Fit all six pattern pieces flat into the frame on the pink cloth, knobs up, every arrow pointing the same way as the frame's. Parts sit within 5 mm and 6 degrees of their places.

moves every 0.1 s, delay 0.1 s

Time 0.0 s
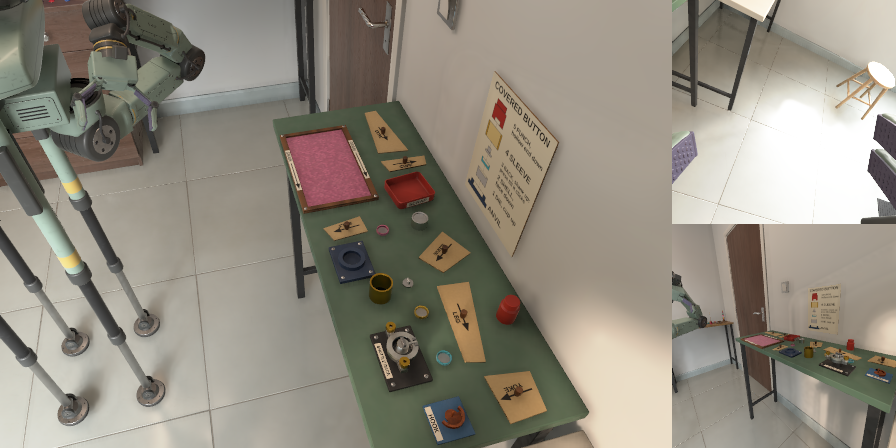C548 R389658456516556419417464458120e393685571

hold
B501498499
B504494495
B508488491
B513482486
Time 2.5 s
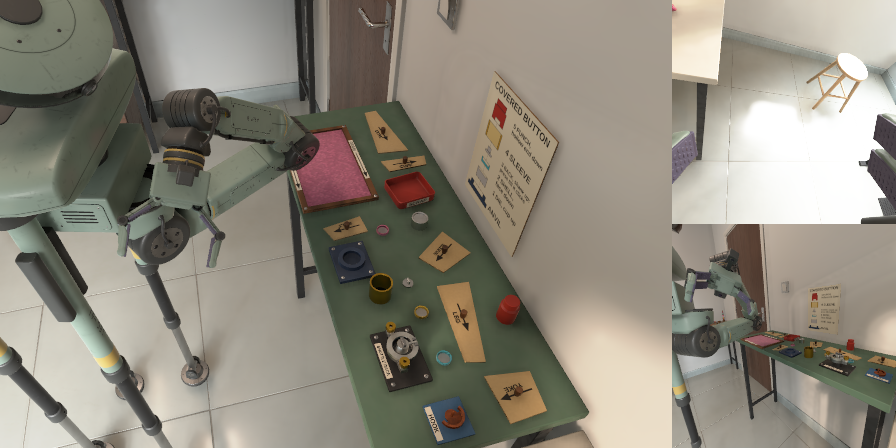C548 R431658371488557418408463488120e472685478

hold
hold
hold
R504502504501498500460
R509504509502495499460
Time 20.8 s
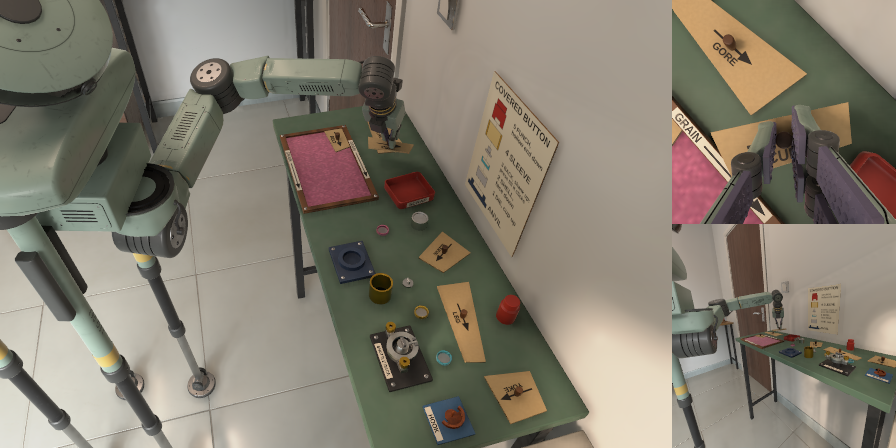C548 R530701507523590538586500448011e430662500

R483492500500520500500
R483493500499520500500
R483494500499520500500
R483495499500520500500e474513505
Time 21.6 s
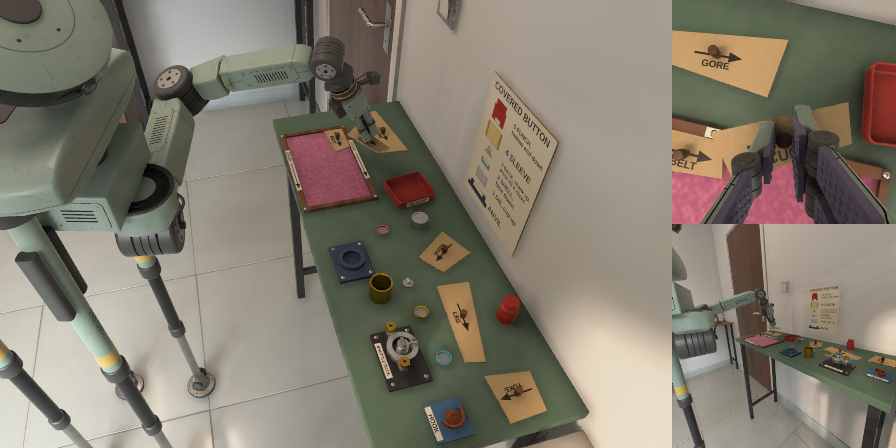C548 R516697506540590519543500410011e407669505

R483505499500520501500
R483511499500519500500
R484518499499518500500
R487526499499515500500
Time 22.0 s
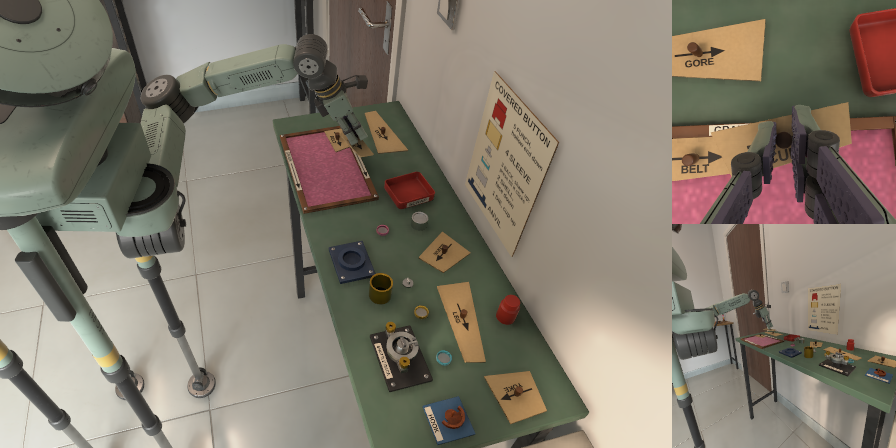C548 R509700506543590508516501401011e399676505

R491529500500511500500
R495525500
R498516500500502501500
R500507500
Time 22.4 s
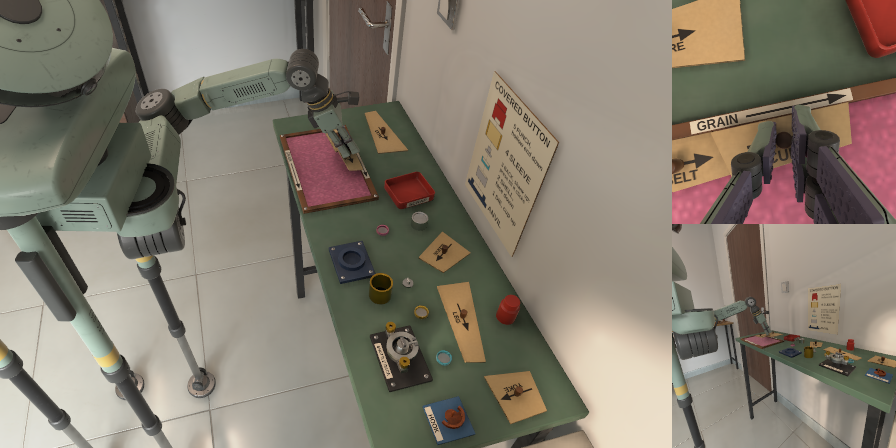C548 R506710506544590502503500400011e393685505

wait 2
R500500500
hold
R500503500
R500505500
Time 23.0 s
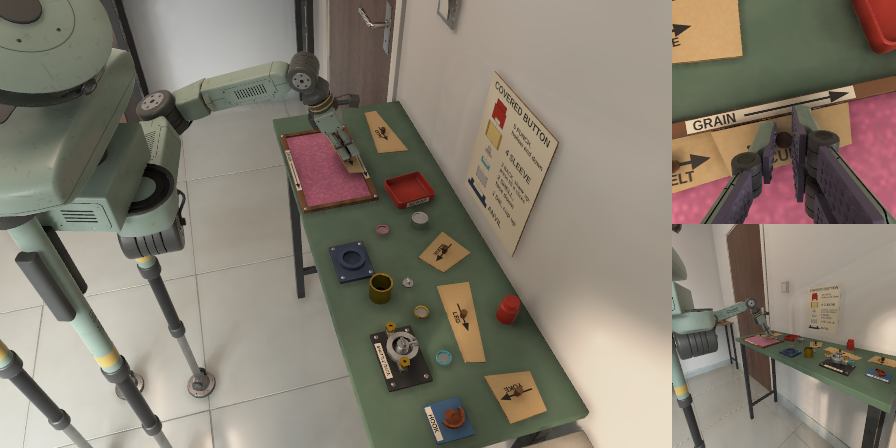C548 R506711506543590501503500400011e393686505

R500506500
R500505500
R500505500
R500505500
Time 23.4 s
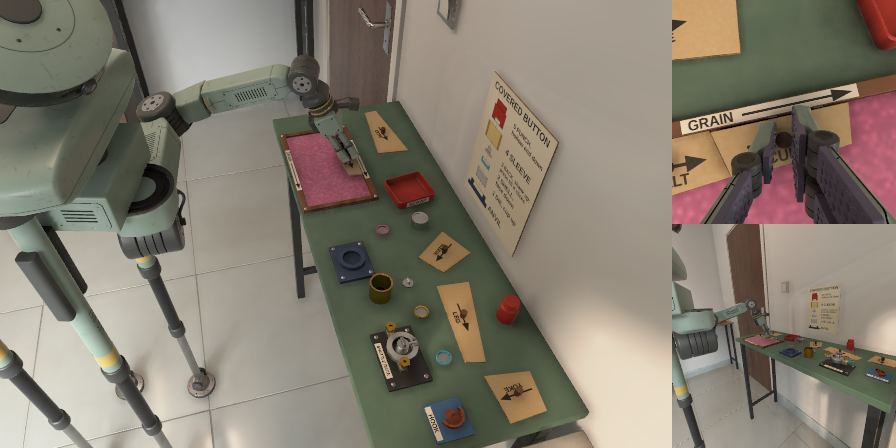C548 R506714506543590501503500400011e393687505

R500504501
R501503502
R501502502
R501502502
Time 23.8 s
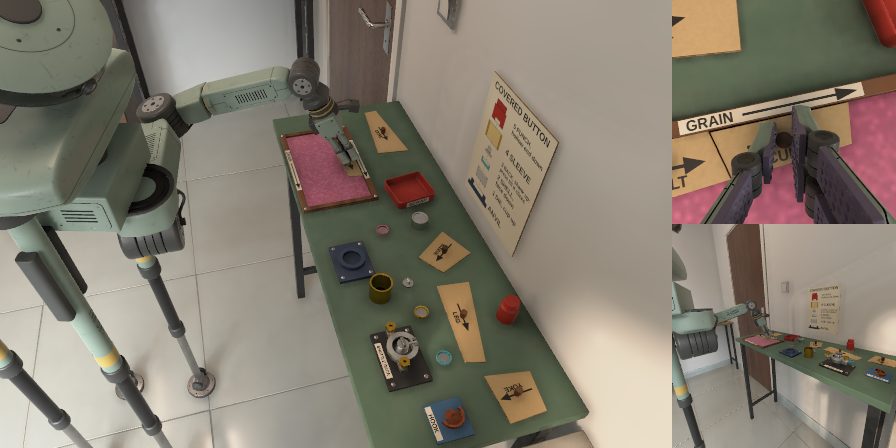C548 R506715507543590501503500400011e393688505

R500501501
hold
hold
R500500500500500499520
hold
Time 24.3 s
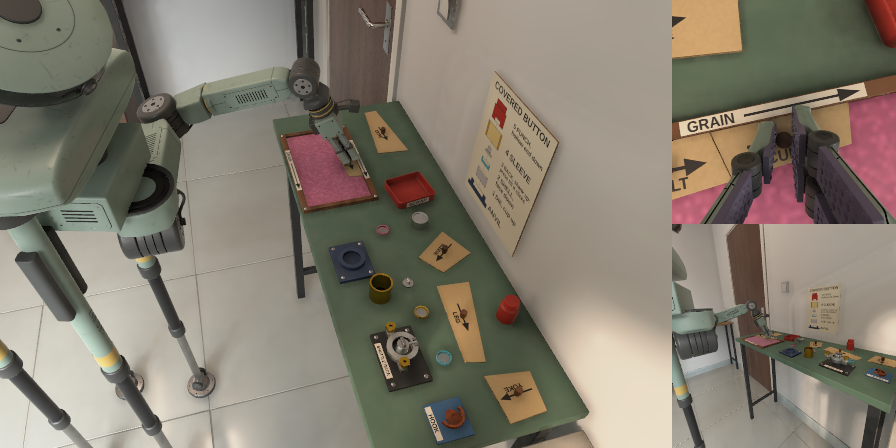C548 R506716507543590501503500400011e393688505

R500500500500500500500
hold
hold
hold
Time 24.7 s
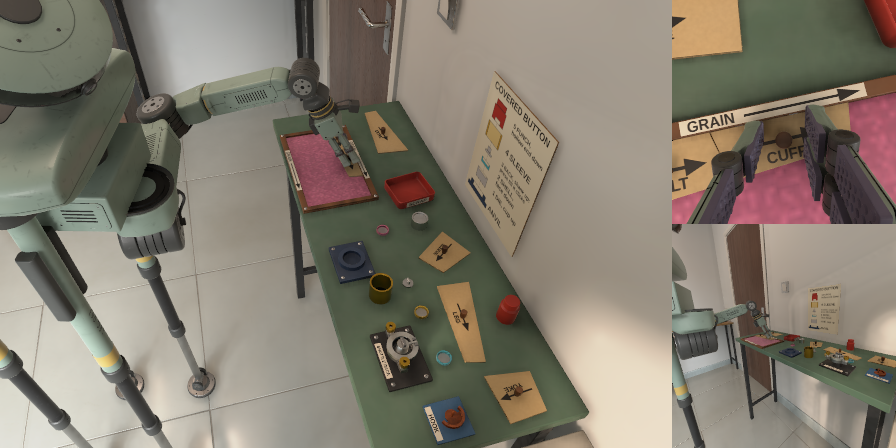C548 R506716507544590501503500400032e393688505

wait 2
R500494500
R502487502500499500500
R507481509500495500500
R513479518500491500500
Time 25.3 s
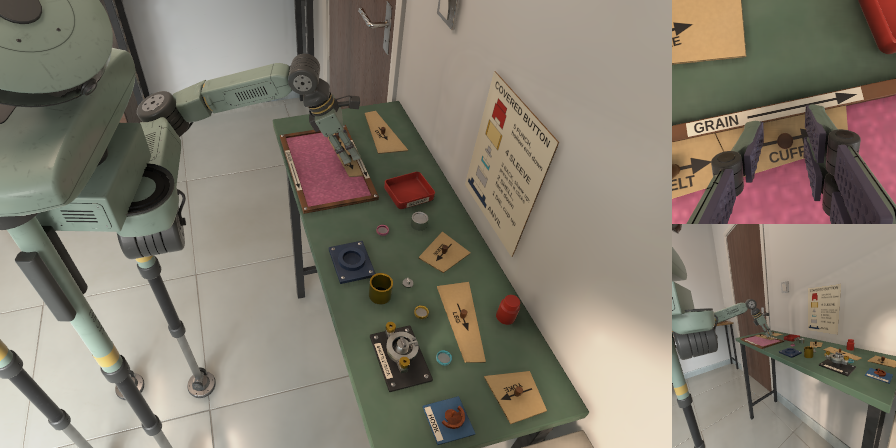C548 R507712508544590502504500400032e393687506

R520484527500487500500
R525490533500483500500
R528494536501481500500
R527495536501481500500
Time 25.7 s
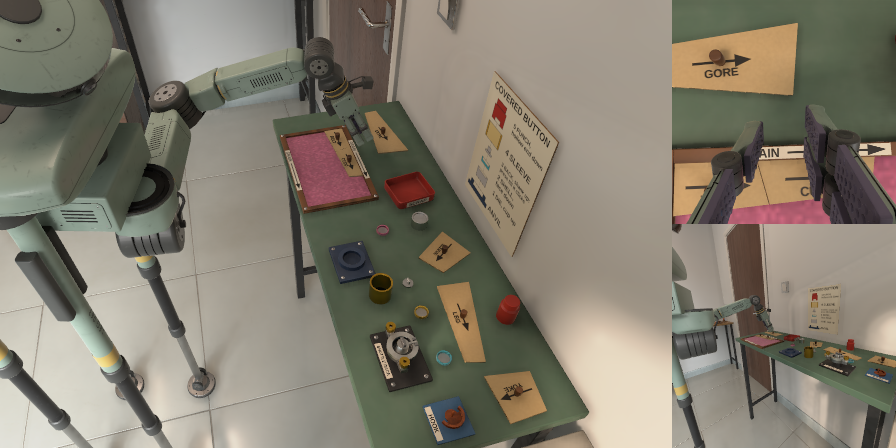C548 R515706519542590510524500403032e402680506

R526496536501481499500
R524498534501482499500
R521500528501485500500
R517502522501488500500
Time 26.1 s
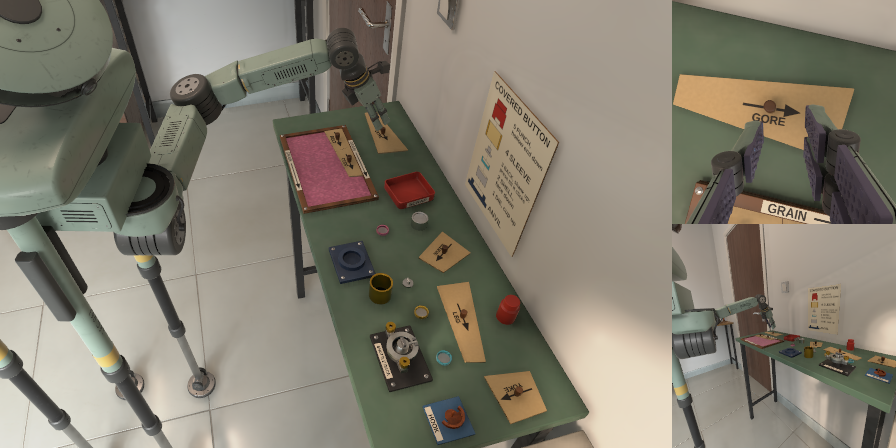C548 R526705533538590521548500412032e415675505

R511505515501492499500
R506506509500495499500
R502505504
hold
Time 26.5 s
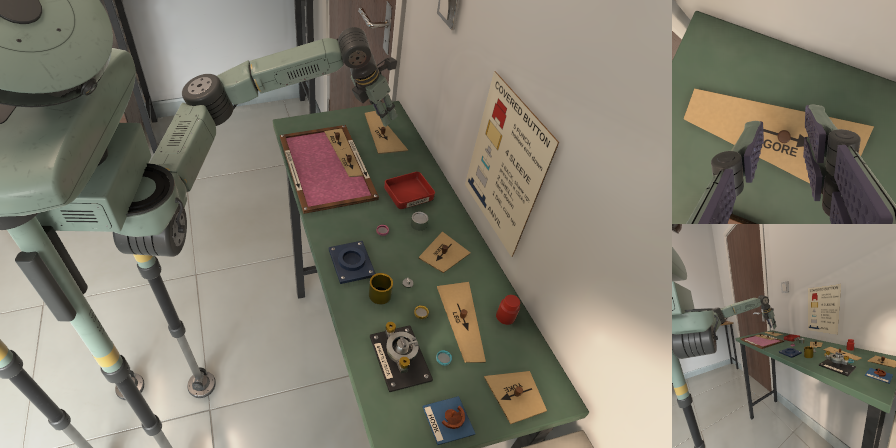C548 R530706538536590525557500418032e423674504

hold
hold
R501506500
R501513500
R500519500
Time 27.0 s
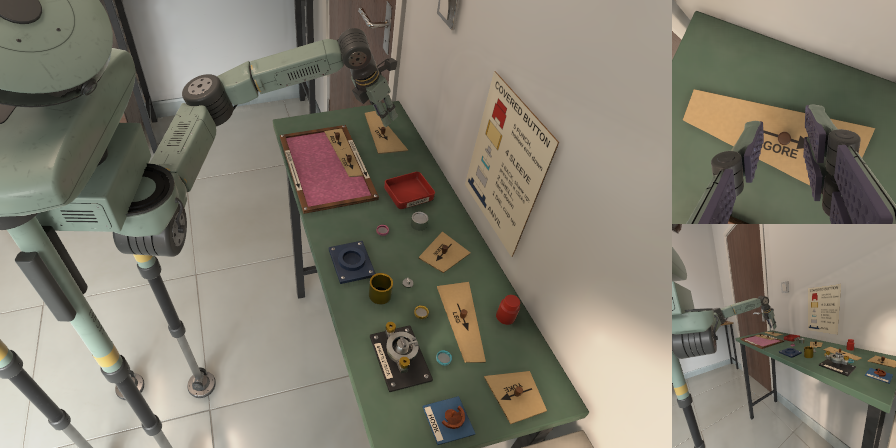C548 R531707539536590525557500418032e423675504

R500521500
R500518500
R500512500
R500505500
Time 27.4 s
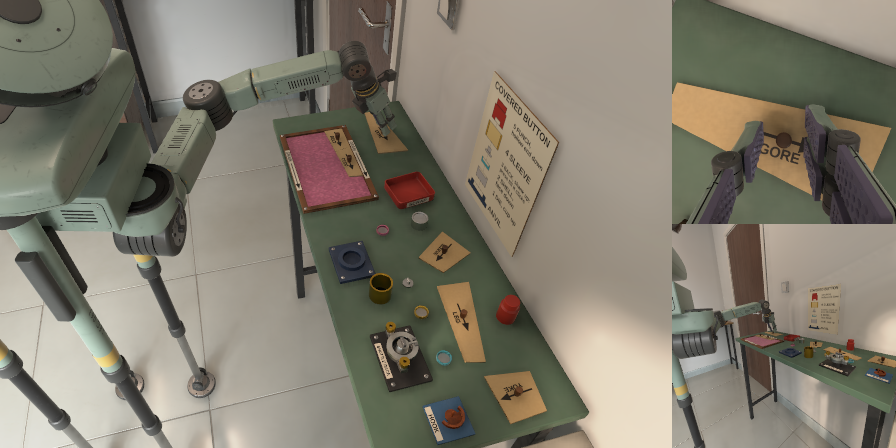C548 R531715539536590525557500418032e422679505

hold
hold
R500500500500500500468
hold
hold
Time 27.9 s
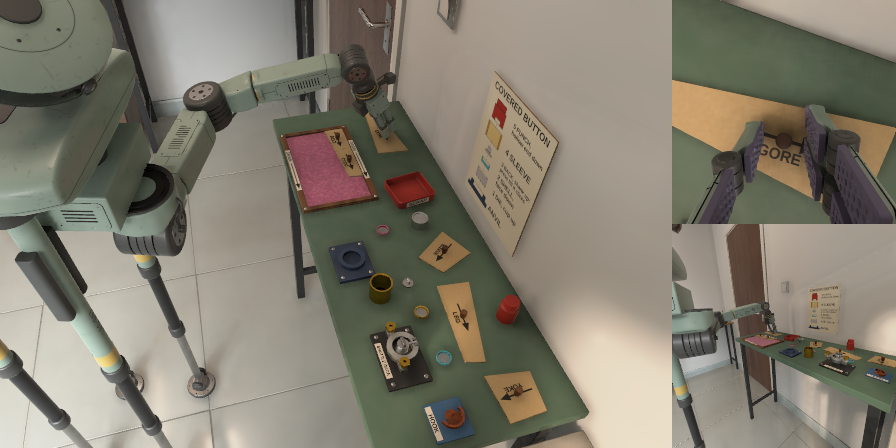C548 R531717539536590525557500418032e422679505

hold
hold
hold
hold
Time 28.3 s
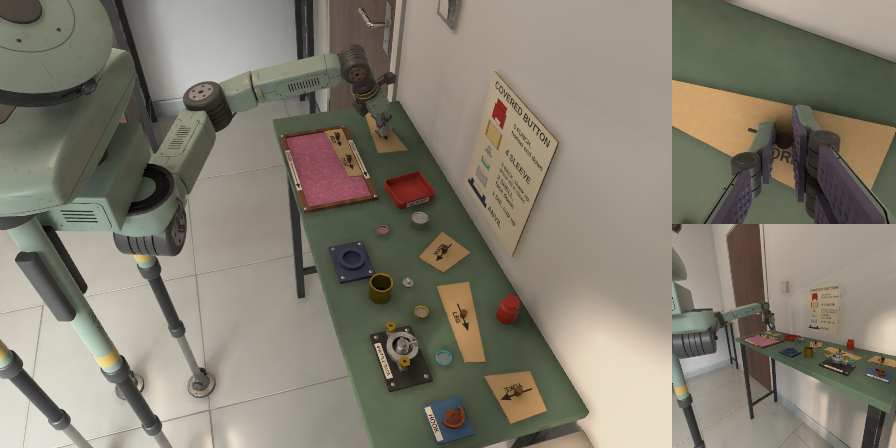C548 R531717539536590525557500418012e422679505

hold
hold
hold
R499493499
R496486497
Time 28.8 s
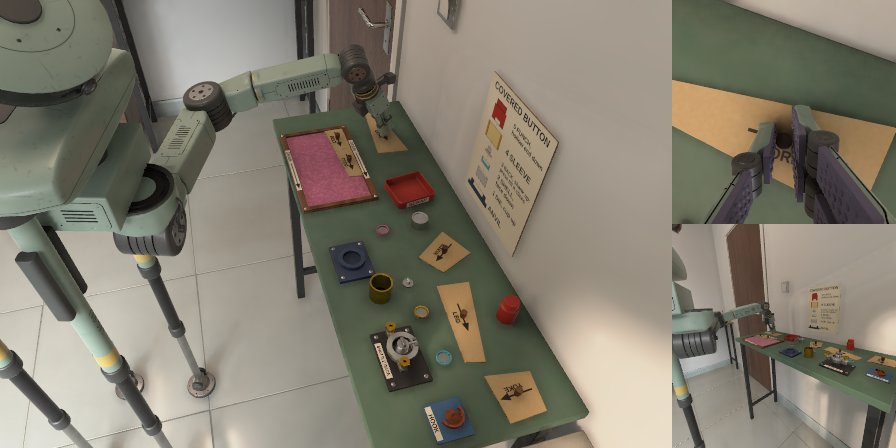C548 R531717539536590525557500418011e422679505

R486478490500501500500
R474475482
R464478475500502500500e464496502
R458485470500502501500e458500501
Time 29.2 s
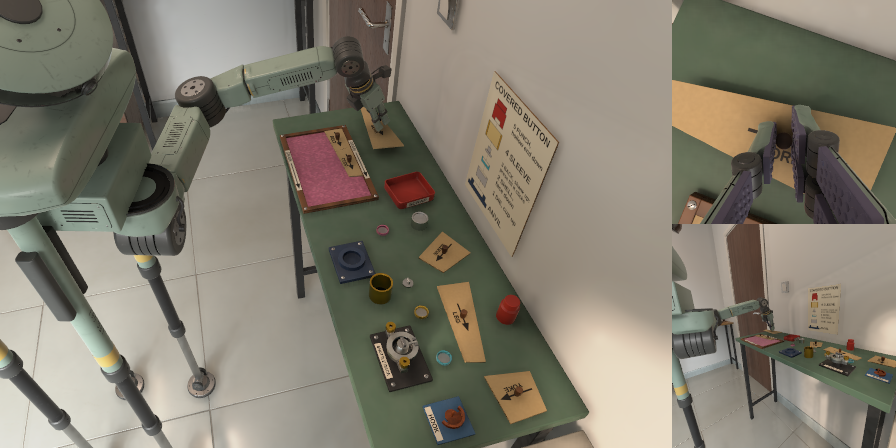C548 R525709535537590525556500417011e416676505

R455492468500503501500e455502499
R453496467e452500496
R454501468499502500500
R457505470498502501500
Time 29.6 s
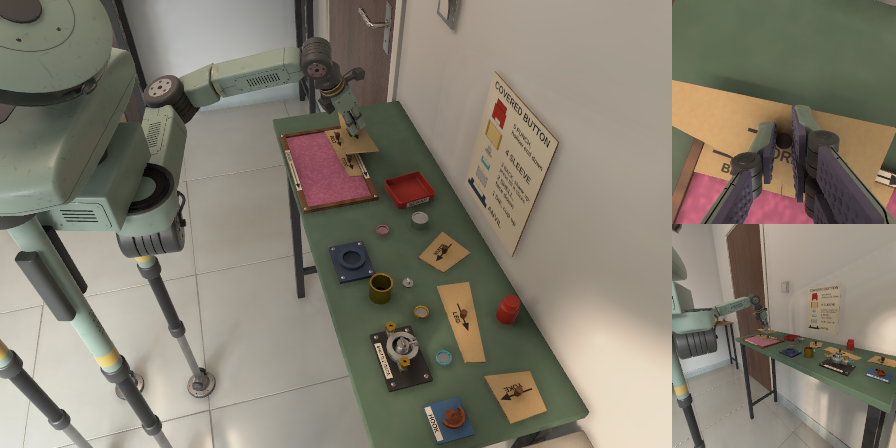C548 R507704522538589525554501416011e397676505

R466511475498502501500
R474515481499502501500
R486516489
R494512496
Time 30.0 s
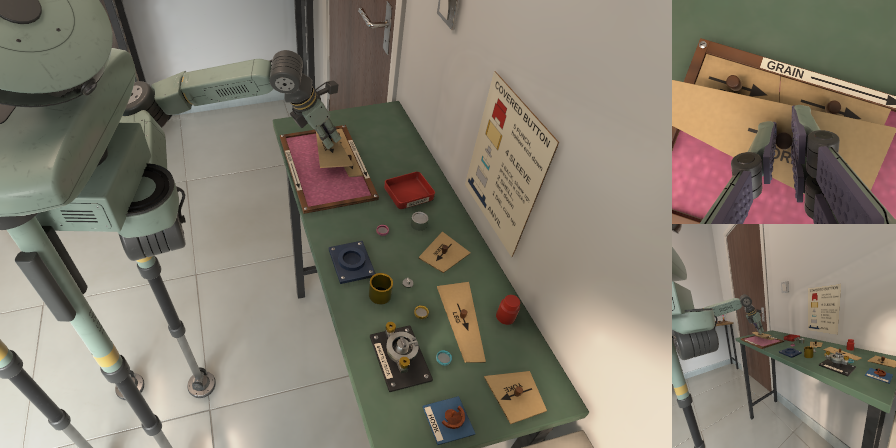C548 R492708512538590523551500414011e382679503

R498507499
hold
hold
hold
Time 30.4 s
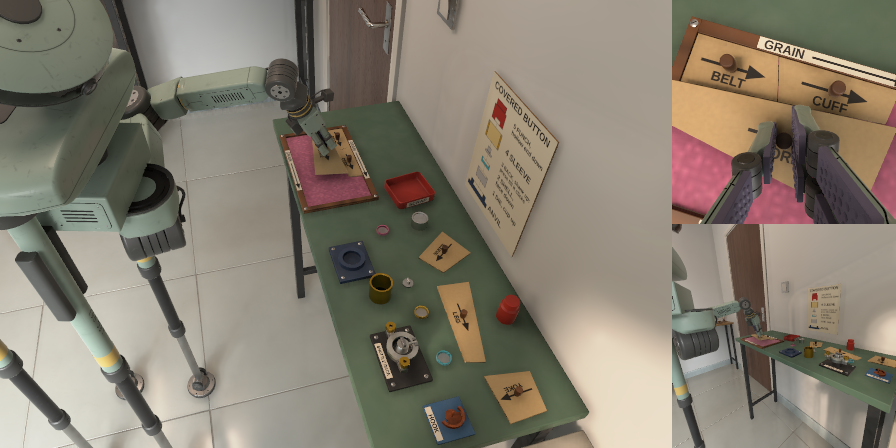C548 R490712511538590522551500414011e380681502

R501501500
R501503500
R500505500
R500506500
R500506500
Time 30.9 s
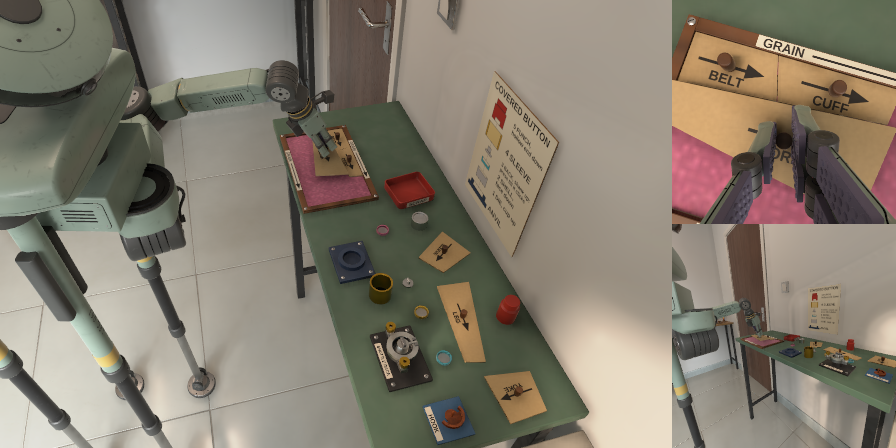C548 R491713511538590522551500414011e381682502

R500505500
R500504501
R501503502
R501503502
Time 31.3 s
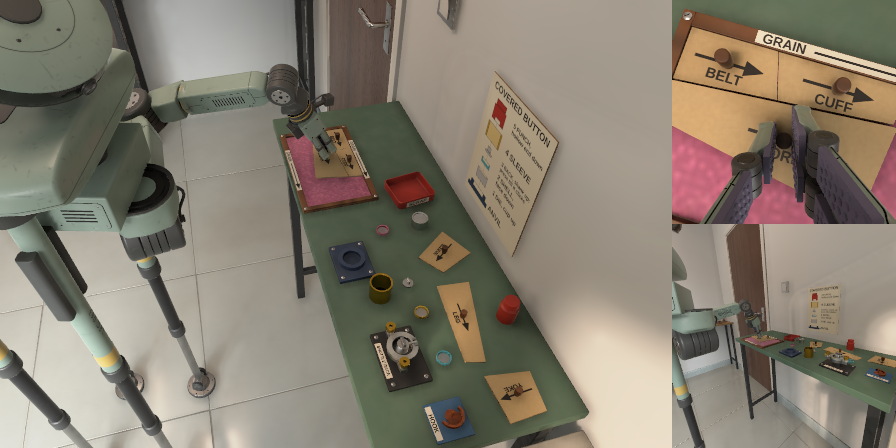C548 R491715511538590522551500414011e380683502

R501502501
hold
hold
R500500500500500500521
hold
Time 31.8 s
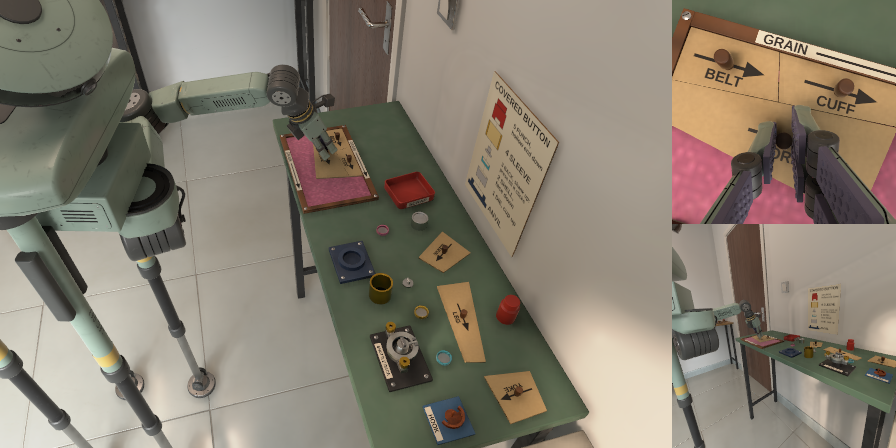C548 R491716512538590522551500414011e380683502

hold
hold
hold
hold
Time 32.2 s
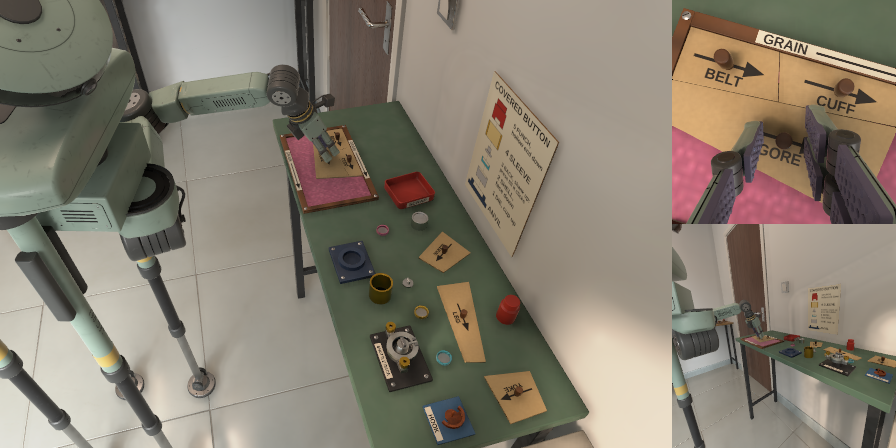C548 R491716512538590522551500414033e380683502

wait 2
R501494500
R502486498
R506475489
R512469478500501500500
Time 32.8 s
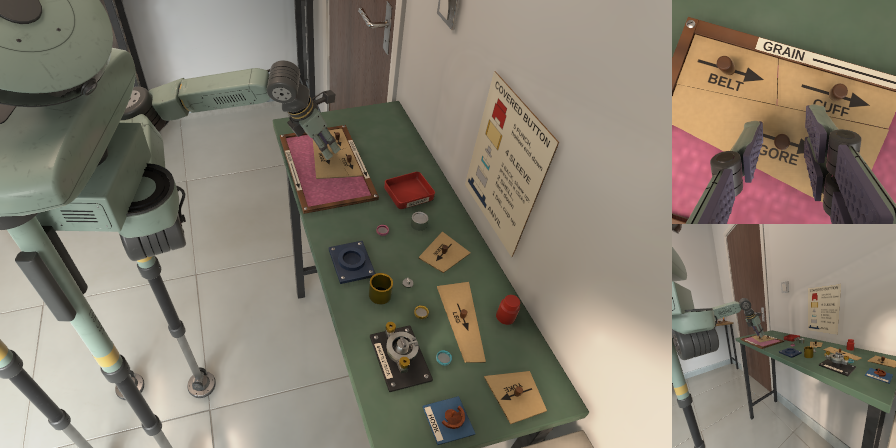C548 R492712511538590522551500414032e381682503

R519471467
R525479459500502500500
R528488453500502500500
R529493451500503500500
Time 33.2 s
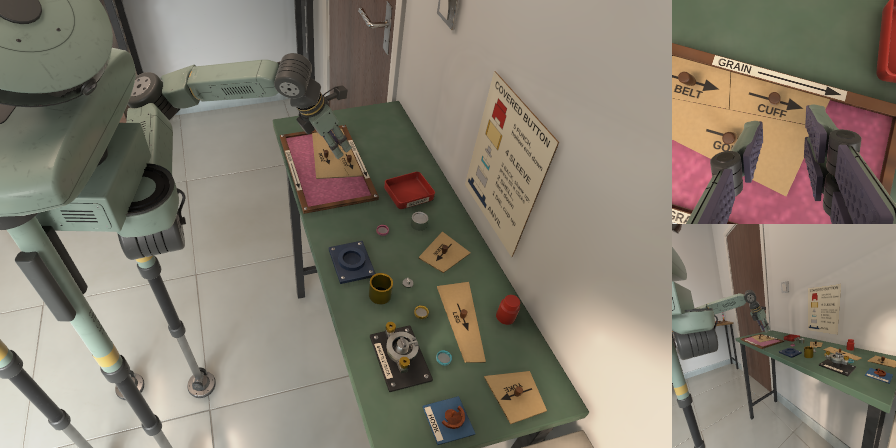C548 R500701497538590522549500413032e390673504

R529498450
R528500451499502500500
R529501451499502500500
R529501451499503500500
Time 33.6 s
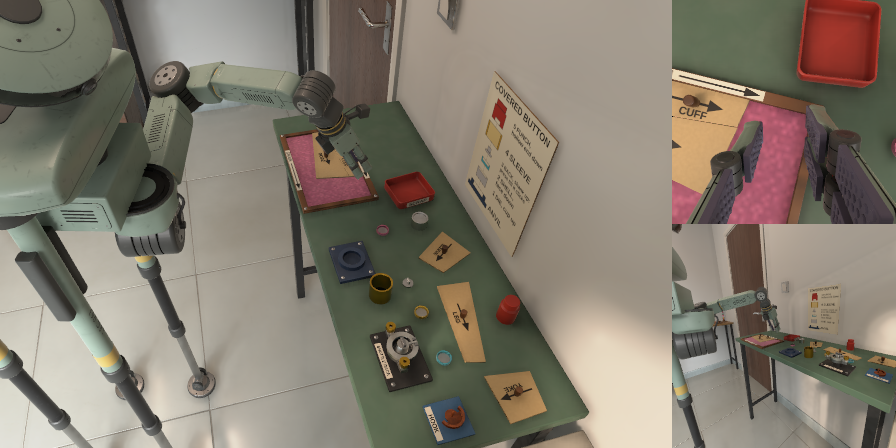C548 R511700476538590520547500412032e407666504

R529501452500503500500
R529501451500503500500
R528501451
R528502450499502500500
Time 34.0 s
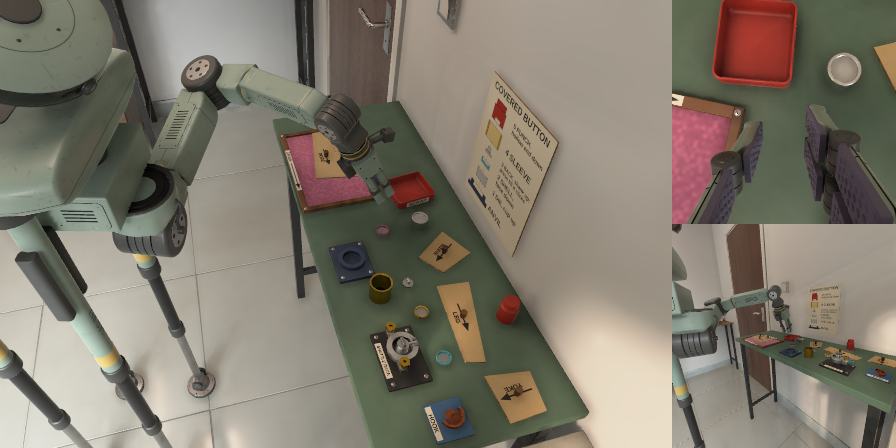C548 R523701456539590519544500410032e426661500

R529501451499503500500e549495481
R528501452500503500500
R529501451500503500500
R528502451
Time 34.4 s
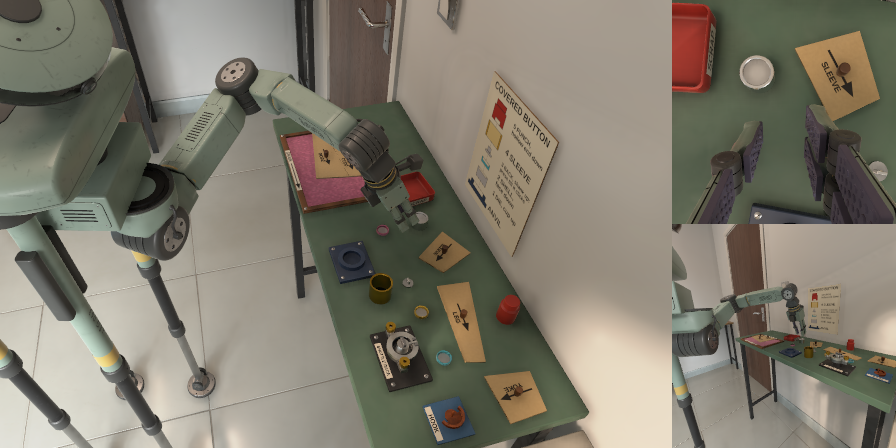C548 R534701435539591518541501409032e447657492

R529501450499502499500
R529501451500503499500
R528501452500503500500
R529502451500503500500
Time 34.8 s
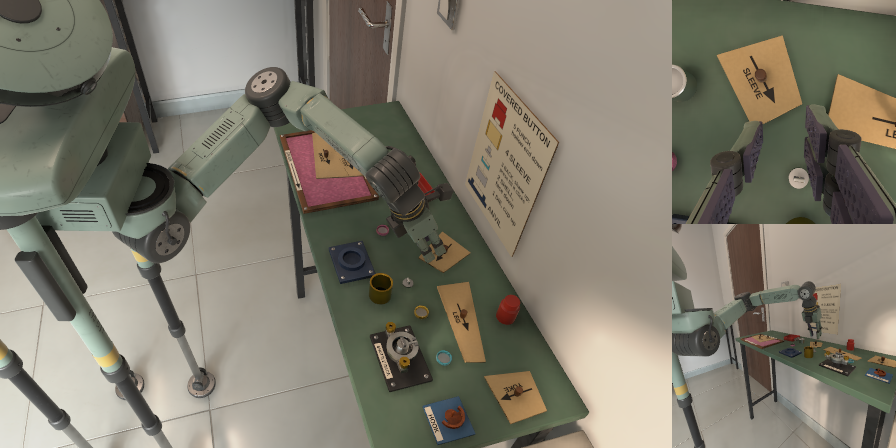C548 R545702415539591516538501407032e464655478

R528504452
R527505455499502499500
R522506462499502499500
R517507471500502499500
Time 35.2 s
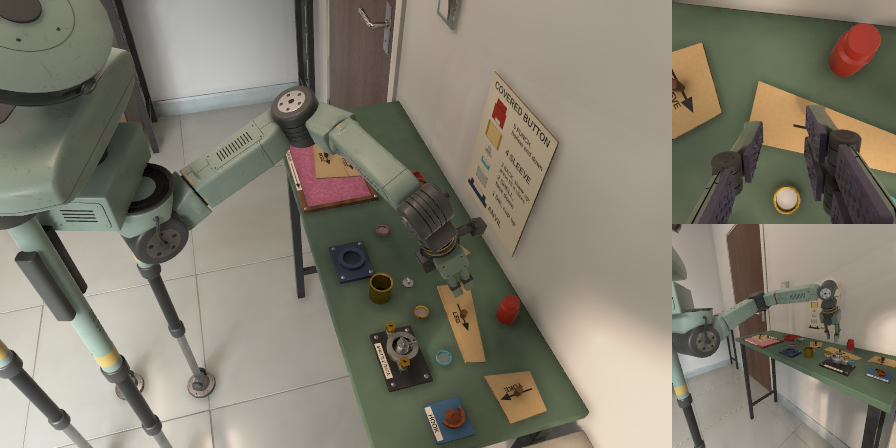C548 R556703395539591515535500406032e479655461

R511508482
R507508490
R503506497
hold
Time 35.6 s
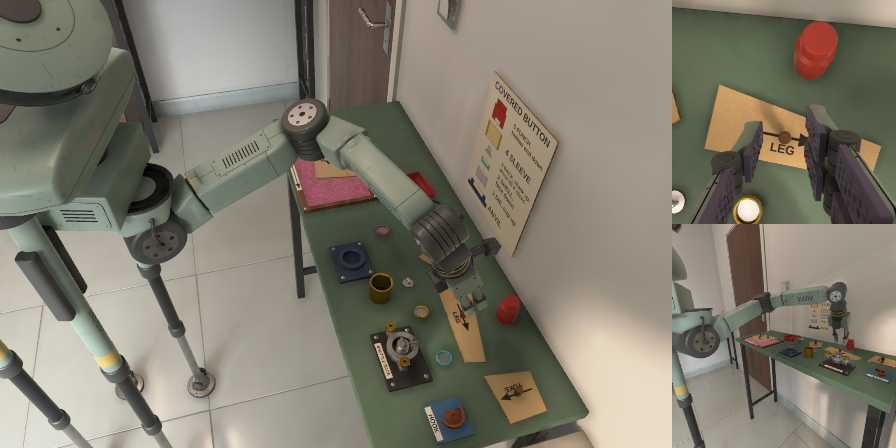C548 R560707388540591515534501406032e484657453

hold
hold
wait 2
R500506500
R500512500
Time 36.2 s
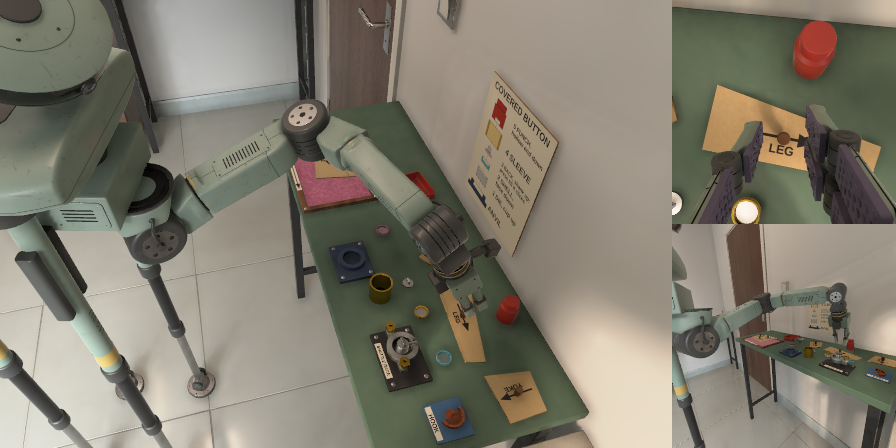C548 R560707388540590515534500406032e484657453

R500520500
R500521500
R499519500499501501500
R500511500
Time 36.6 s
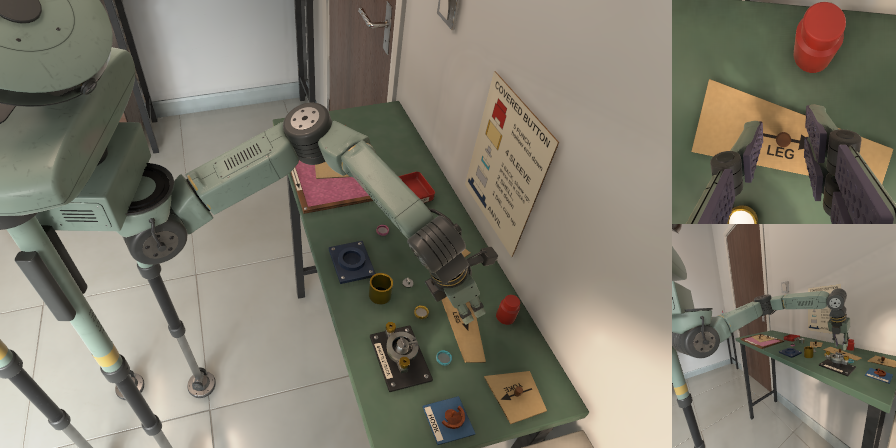C548 R560714388540590515534500406032e485660454

R500505500500500500500
hold
hold
hold
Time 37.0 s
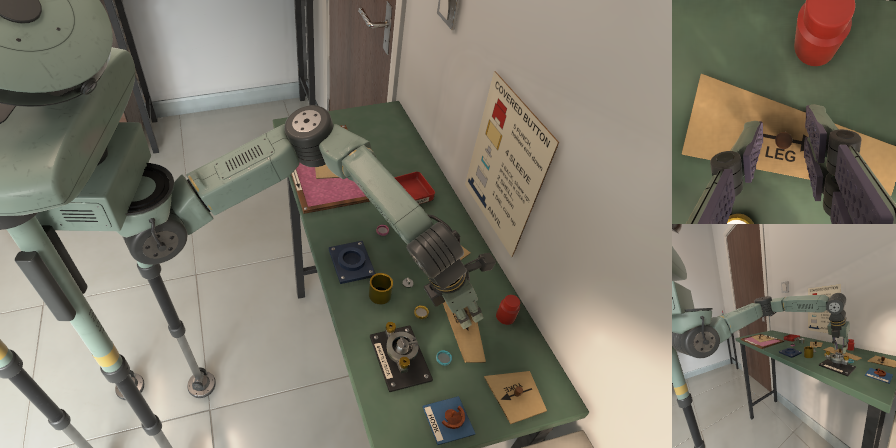C548 R560717388540591514533500406032e485662454

R500500500500500500468
hold
hold
hold
hold
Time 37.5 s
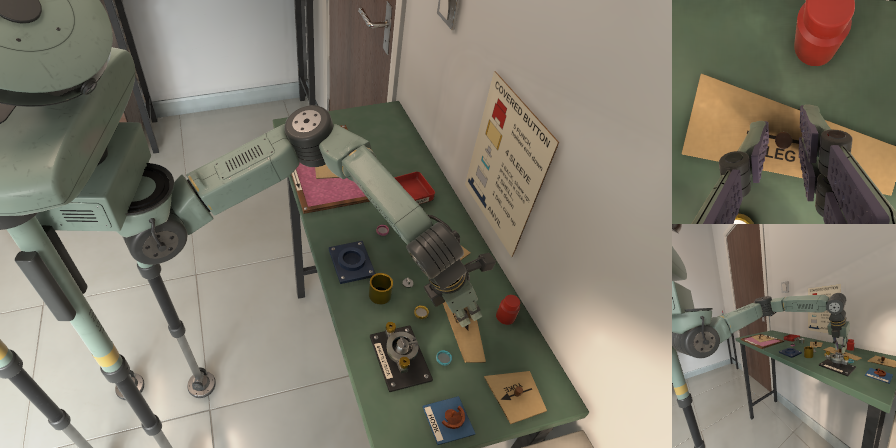C548 R560717388540591514533500406020e485662454

hold
hold
hold
hold
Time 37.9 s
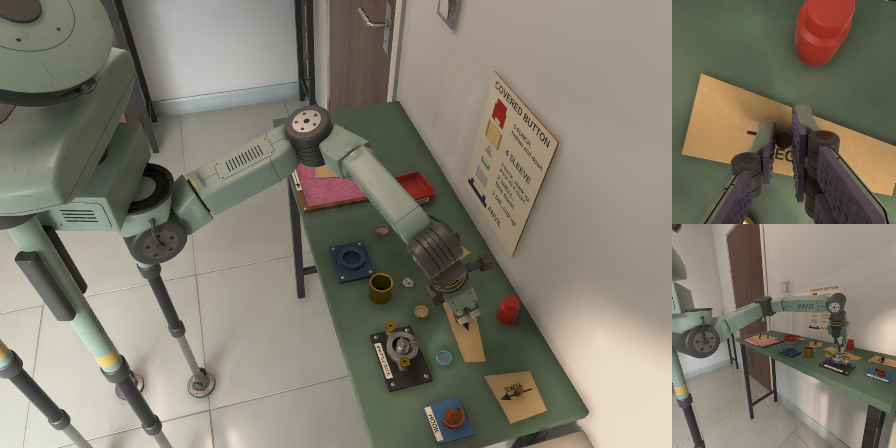C548 R560717388540591514533500406012e485662454

hold
R500493501
R498484503
R494471509
R488463517
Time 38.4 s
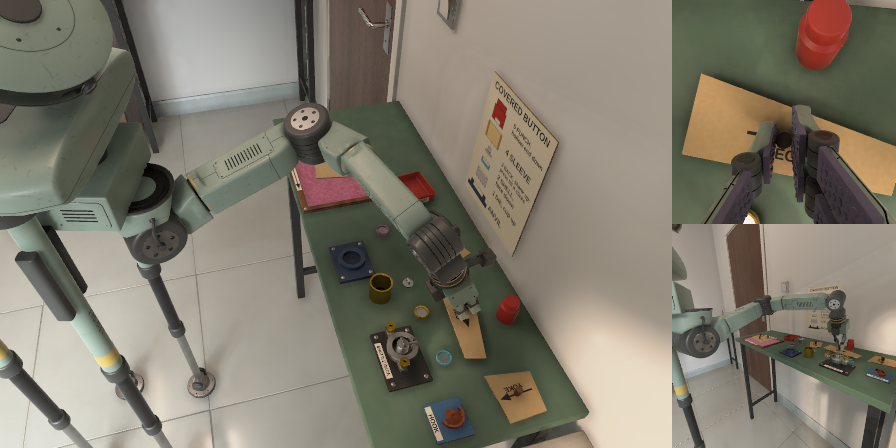C548 R560713389540591514533500406011e485660454

R480464529500499500500e478485525
R473472538e472489534
R469482545
R468489547500499501500
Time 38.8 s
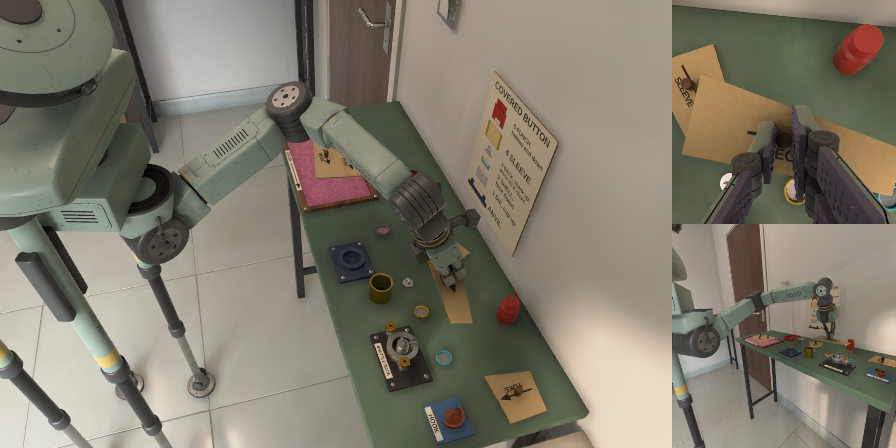C548 R551699401540590514534500406011e476654464

R467495548500498501500
R466498550
R465500549
R466501549501499501500
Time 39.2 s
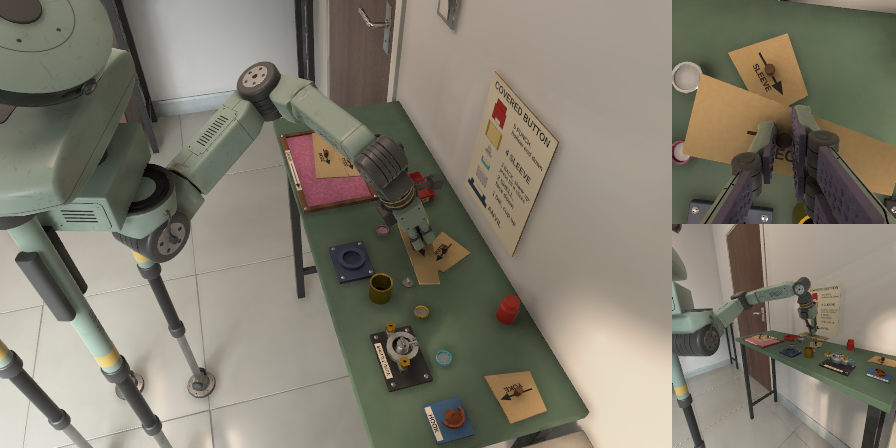C548 R538697421540590515535499406011e460653481

R466501549500498501500
R466501549
R466501549500499501500e449515525
R466501548501499501500e450516521
